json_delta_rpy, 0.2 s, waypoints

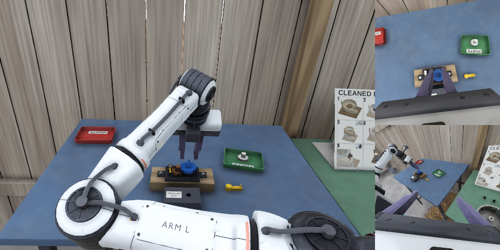R 334 -54 247, 31 78 -54, 77 -54 -33, 128. L 368 525 103, 40 15 -91, 37 -93 0, 27. Camera -232 334 520, 84 28 -46, 34 -94 6

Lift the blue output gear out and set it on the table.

{"right": {"position": {"x": 0.0, "y": 0.2, "z": 0.0}}, "left": {"position": {"x": 0.0, "y": -0.1, "z": -15.0}, "rotation": {"roll": 0.5, "pitch": 0.0, "yaw": 0.0}, "grip": 0.15}}
